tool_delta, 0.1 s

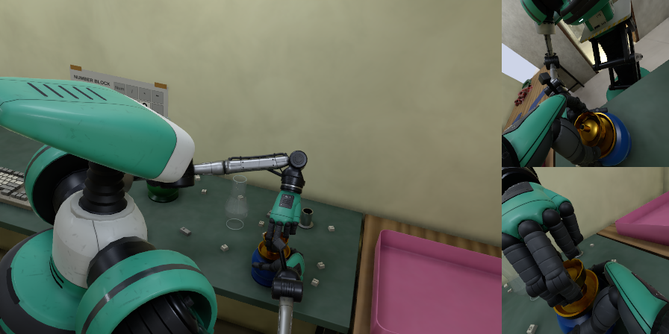R 154 806 916, -47 50 73, 84 0 54, 96, tips 15 -19 118, 22 99 126, 4 102 126, -13 100 122, -28 99 105. L 146 736 913, 2 100 -1, 27 1 96, 63, tips 16 -5 124, 24 -83 125, 6 -84 126, -10 -43 56, -22 -42 51. Base. Camera 868, 5 49 87, 99 -11 0

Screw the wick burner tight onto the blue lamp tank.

R498500503500500500494t499513504i496482502m501490501r502497500l500500500 L498498503500501497502t499500500i500497500m500497500r500500500l500500500 B500500500
